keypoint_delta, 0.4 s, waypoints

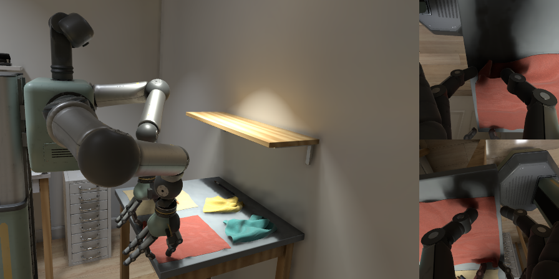R -109 533 788, -8 99 14, -91 -1 -42, 30, tips 0 -25 145, 23 103 129, 0 23 147, -23 97 134. L -188 531 972, 3 100 -6, 92 0 40, 31, tips 0 25 145, 23 -97 134, 0 -24 146, -23 -98 133. Base. Camera 560, 2 22 98, 100 -7 0

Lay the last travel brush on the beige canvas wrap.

R510464489504501502496501498t500500500i500500500m500500500r500505495 L496465517528499512471500488t500517500i500496496m500483500r500496496 B500500500
